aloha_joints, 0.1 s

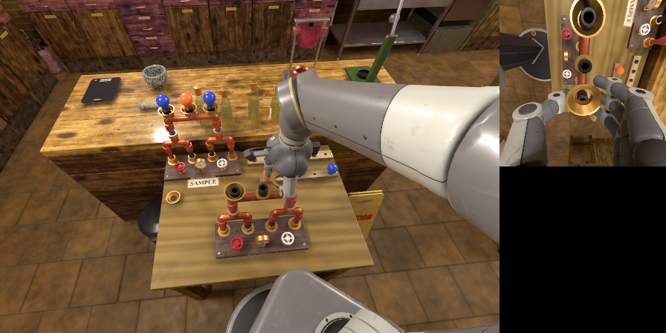R joints -68 -3 -19 124 -19 65 -6, 321 294 393, 4 4 -100, 78 62 6, 38, tips 0 -31 176, 30 27 178, 0 31 178, -30 27 177. Torso joints 844. Base. Head 32 55. Camera 1 195 922, 48 30 -82, 53 -85 0
[-1.191, -0.054, -0.335, 2.163, -0.335, 1.142, -0.110, 0.25, 0.000, -0.031, 0.176, 0.030, 0.027, 0.178, 0.000, 0.031, 0.178, -0.030, 0.027, 0.177, 0.844, 0.000, 0.000, 0.000, 0.563, 0.965]

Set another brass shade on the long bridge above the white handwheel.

[-1.153, -0.045, -0.367, 2.176, -0.332, 1.107, -0.157, 0.15, 0.000, -0.030, 0.176, 0.030, 0.027, 0.178, 0.000, 0.028, 0.177, -0.030, 0.027, 0.177, 0.844, 0.000, 0.000, 0.000, 0.561, 0.965]
